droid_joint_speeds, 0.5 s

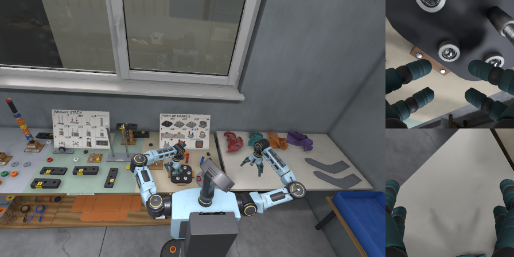R joints -21 99 43 113 -73 106 161, 378 -382 207, -1 0 -100, 65 76 -1, 112, tips 19 -66 131, 19 66 131, -19 66 131, -19 -66 131. L joints 96 31 -105 91 -82 92 -77, 462 150 32, -17 17 -97, -71 -71 0, 34, tips 19 25 110, 19 -25 110, -19 -25 110, -19 25 110. Torso joints 539. Base. Camera -457 186 1236, 76 -12 -64, -7 -99 10

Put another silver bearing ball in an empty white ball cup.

[0.00, 0.00, 0.00, 0.00, 0.00, 0.00, 0.00, 0.00, 0.000, 0.000, 0.000, 0.000, 0.000, 0.000, 0.000, 0.000, 0.000, 0.000, 0.000, 0.000, 0.02, 0.09, 0.06, -0.26, 0.18, 0.06, 0.59, 0.69, 0.000, 0.000, 0.000, 0.000, 0.000, 0.000, 0.000, 0.000, 0.000, 0.000, 0.000, 0.000, 0.000, 0.000, 0.000, 0.000]
